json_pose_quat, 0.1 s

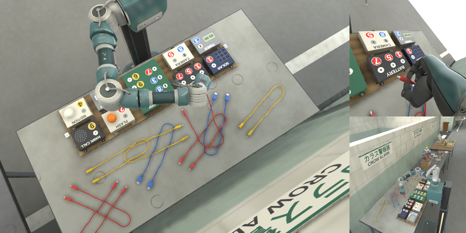R 465 36 137, -7 -5 -100, -52 85 -1, 0, tips 18 35 106, 19 56 108, 6 45 63, -10 42 56, -22 42 51. Base. Camera 739 -270 1187, -20 13 -97, 56 83 0
{"arm": {"position": [0.465, 0.036, 0.137], "rotation": [0.041, 0.269, -0.962, 0.015], "gripper": 0.000, "thumb": [0.018, 0.035, 0.106], "index": [0.019, 0.056, 0.108], "middle": [0.006, 0.045, 0.063], "ring": [-0.010, 0.042, 0.056], "little": [-0.022, 0.042, 0.051]}, "base": [0.000, 0.000, 0.000]}

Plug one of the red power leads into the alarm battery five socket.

{"arm": {"position": [0.437, 0.053, 0.149], "rotation": [-0.061, 0.319, -0.946, -0.019], "thumb": [0.019, 0.047, 0.100], "index": [0.022, 0.044, 0.101], "middle": [0.006, 0.045, 0.064], "ring": [-0.010, 0.043, 0.055], "little": [-0.021, 0.042, 0.051]}}
